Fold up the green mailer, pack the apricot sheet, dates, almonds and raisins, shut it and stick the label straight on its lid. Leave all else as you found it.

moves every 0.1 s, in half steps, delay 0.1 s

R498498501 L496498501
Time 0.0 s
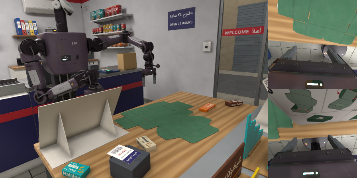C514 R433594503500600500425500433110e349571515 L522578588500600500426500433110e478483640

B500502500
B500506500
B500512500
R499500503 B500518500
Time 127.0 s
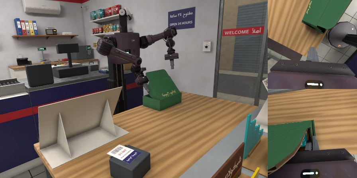C514 R521588571544574449423502436002e445502553 L574552627505599490415509552000e587468703

L421474422514534504500e465444381
R498500501502500499522 L410490419510526505500e465472381
L407496418506524505500e462488384
R495504506501500502500 L409500422506522505500e457494394
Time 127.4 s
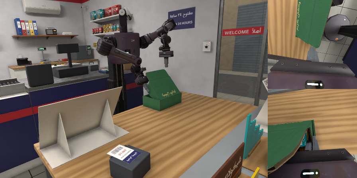C514 R521588571544574450423502436002e445502553 L558548611501600498428502569000e581460684

R475520529500494508500e489536499 L414516452503514503500
R453534552502488514500e474562504 L428528483
R459522536501490510500e465542502 L458520500
R467506502500494506500e449510499 L487508504
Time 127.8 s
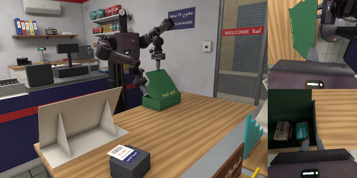C514 R514593578542577453428497431024e441511554 L541552602500600500434500575000e573460666

R449494465501486516500e411468490
R427492439505474528476e377438494
R441492426506462532500e386440504
R476496422504450534500e435454508 L499502503
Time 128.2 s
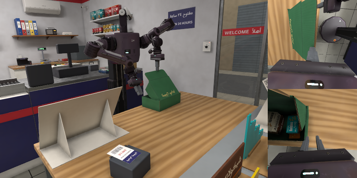C514 R502592568536584460439489422024e424504553 L540552603500600500434500575000e573460666

R520502424504440534500e499466496 L490520514
R556506430504436534500e557478488 L479540527
R570506434504434532500e588480487 L475550533
R570506436504434532500 L477554534
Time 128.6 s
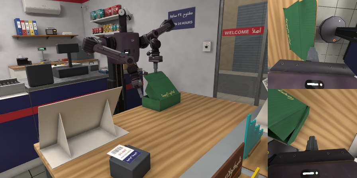C514 R508593551527594478484482403000e421496553 L536558606499600500434500575000e574462666

R568506435504434532500 L479556532
R569506439505436530500 L480558529
R577506459504440526500 L483558526
R586506486503446524500 L482560524
